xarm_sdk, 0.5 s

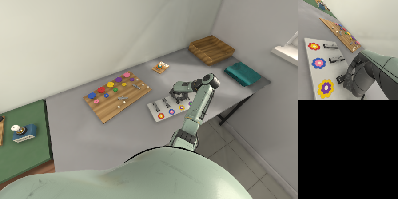R 655 81 23, 2 10 -100, 11 99 10, 0, tips 22 45 128, 25 65 130, 8 54 76, -13 51 67. Base. Head 24 54. Camera 97 30 740, 54 24 -81, 41 -91 0
arm.set_servo_cartesian([655.3, 80.8, 23.4, 174.4, 0.6, 173.8])
arm.set_gripper_position(0)
arm.move_thumb(22.3, 45.5, 128.0)
arm.move_index(24.9, 64.8, 130.3)
arm.move_middle(8.5, 53.9, 76.0)
arm.move_ring(-13.5, 51.4, 67.1)
base.move(0.0, 0.0, 0.0)
head.move(24.1, 54.1)

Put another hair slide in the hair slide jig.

arm.set_servo_cartesian([656.2, 80.8, 21.8, 175.0, -0.1, 173.8])
arm.move_thumb(23.3, 50.5, 126.0)
arm.move_index(25.9, 59.8, 128.3)
arm.move_middle(8.5, 54.0, 75.9)
arm.move_ring(-13.5, 50.5, 67.7)
